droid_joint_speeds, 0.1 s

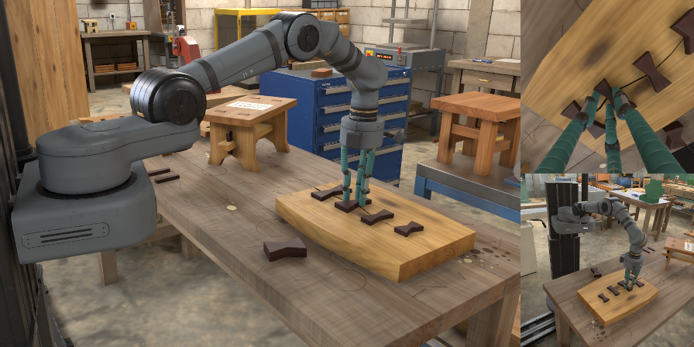R joints -22 7 64 59 -18 68 163, 669 185 59, -2 0 -100, 23 -97 0, 30. Torso joints 800. Base. Camera 72 -774 534, 32 88 -35, 94 -34 0

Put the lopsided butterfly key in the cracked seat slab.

[0.00, 0.00, -0.02, 0.03, 0.01, -0.02, 0.00, 0.84, -0.001, 0.000, 0.000, 0.00]
